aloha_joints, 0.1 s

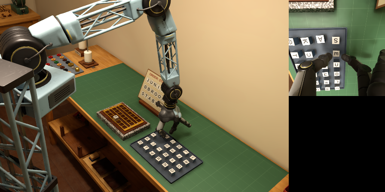R joints 35 70 -1 98 7 10 -13, 576 -372 60, 4 -2 -100, 88 -48 4, 27, tips 0 -27 176, 30 125 157, 0 24 178, -30 125 157. Torso joints 856. Camera -579 -743 1094, 76 34 -56, 44 -90 5
[0.618, 1.219, -0.013, 1.704, 0.114, 0.179, -0.233, 0.18, 0.000, -0.027, 0.176, 0.030, 0.125, 0.157, 0.000, 0.024, 0.178, -0.030, 0.125, 0.157, 0.856]

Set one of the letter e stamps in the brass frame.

[0.618, 1.239, -0.012, 1.692, 0.114, 0.171, -0.233, 0.18, 0.000, -0.027, 0.176, 0.030, 0.124, 0.157, 0.000, 0.024, 0.178, -0.030, 0.124, 0.157, 0.856]
